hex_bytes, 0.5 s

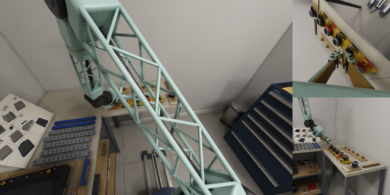R -185 655 695, 28 67 69, -65 66 -37, 9. Base. Camera 780, 0 68 74, 100 0 0

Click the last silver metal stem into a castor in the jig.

823C7D5D48C96E5B19FFF800800800
